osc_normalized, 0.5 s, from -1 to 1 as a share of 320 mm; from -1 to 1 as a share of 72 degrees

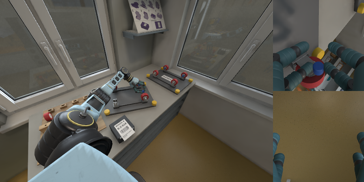R 173 -338 573, 1 0 -100, 99 16 0, 112, tips 19 -66 131, 19 66 131, -19 66 131, -19 -66 131. L 577 434 764, 40 -62 -67, 60 -38 71, 27, tips 18 22 131, 19 -22 131, -19 -15 130, -19 15 130. Base. Head 44 41. Camera 113 59 1266, 54 53 -65, 70 -72 0

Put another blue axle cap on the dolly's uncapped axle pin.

[0.000, 0.000, 0.000, 0.000, 0.000, 0.000, -1.00, 0.000, 0.000, 0.000, 0.000, 0.000, 0.000, 0.000, 0.000, 0.000, 0.000, 0.000, 0.000, -0.001, 0.002, -0.036, 0.015, -0.005, 0.014, 0.51, 0.000, 0.000, 0.000, 0.000, 0.000, 0.000, 0.000, 0.000, 0.000, 0.000, 0.000, 0.000, 0.000, 0.000, 0.000, 0.000, 0.000]
